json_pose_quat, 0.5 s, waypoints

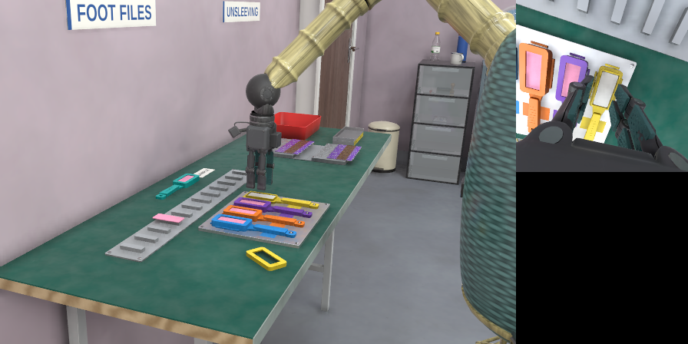R 722 -242 65, 1 0 -100, 11 -99 0, 38. Camera 108 985 503, 43 -85 -29, -89 -46 3
{"arm": {"position": [0.722, -0.242, 0.065], "rotation": [0.001, -0.998, -0.055, -0.006], "gripper": 0.038}}

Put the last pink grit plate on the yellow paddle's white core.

{"arm": {"position": [0.803, -0.078, 0.081], "rotation": [0.000, -0.998, -0.056, -0.004], "gripper": 0.041}}
